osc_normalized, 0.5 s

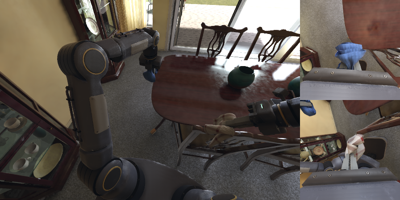R 325 -178 1191, 0 61 -79, 0 -79 -61, 3. L 583 199 1119, 17 0 -98, 0 -100 0, 12. Base. Camera 44 25 1577, 59 20 -78, 32 -95 0

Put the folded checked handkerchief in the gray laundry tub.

[0.002, 0.000, -0.001, 0.000, 0.000, 0.000, 0.91, 0.002, -0.001, -0.001, 0.000, 0.000, 0.000, 0.86, 0.016, -0.126, 0.011]
